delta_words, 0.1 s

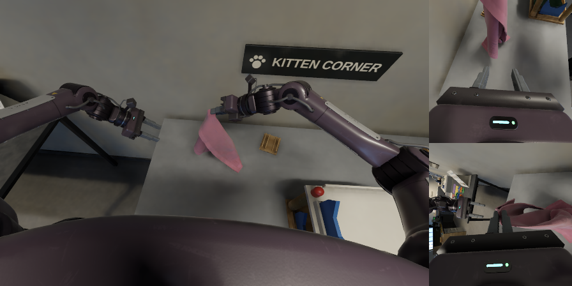R 2 493 437, -74 60 32, 68 68 29, 6. L -234 583 404, 70 72 3, 4 0 -100, 50. Base. Camera 878, 0 85 52, 100 0 0

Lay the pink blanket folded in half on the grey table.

R right 7 up 26 near 10 tipaway 1 cw 1 tipleft 1 open 1 L left 7 down 8 near 3 cw 1 tipright 1 B500500500
